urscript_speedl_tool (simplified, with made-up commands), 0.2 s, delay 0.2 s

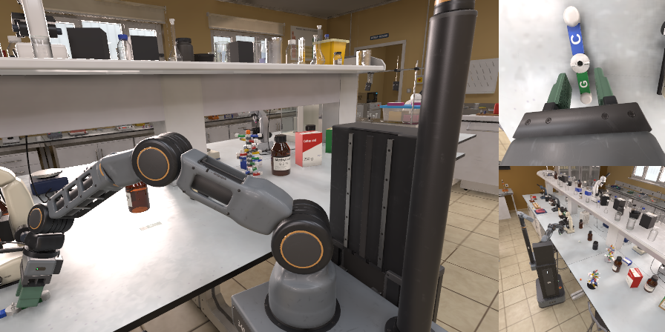R -539 443 566, -32 91 -27, -64 0 77, 40. Base. Camera 1369, -1 26 97, 100 5 0

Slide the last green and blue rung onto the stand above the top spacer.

speedl(in_tool([0.000, 0.002, 0.003, 0.00, 0.00, 0.00]), a=5)
rq_move(254)
set_base([0.000, 0.000, 0.00])
